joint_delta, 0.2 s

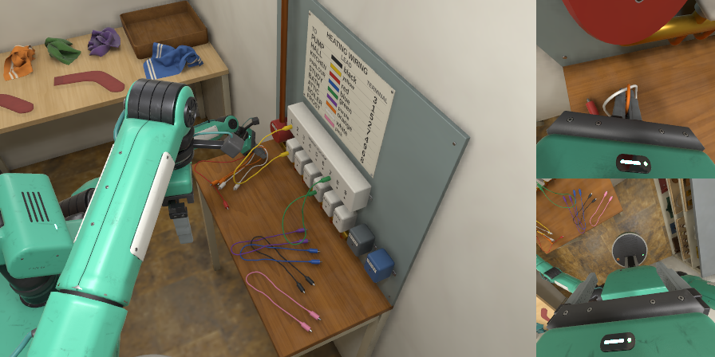R joints 160 13 -103 80 -24 107 -111, 348 5 1533, 0 0 -100, 0 -100 0, 110. L joints 24 61 -13 43 98 -54 -61, 592 797 837, 65 -12 -75, -18 -98 0, 3. Torso joints 690. Base. Camera 417 -467 2110, 10 66 -74, 99 -16 -1

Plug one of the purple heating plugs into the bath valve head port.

R501500500501501500501500 L531487483471476502502497 B500500500
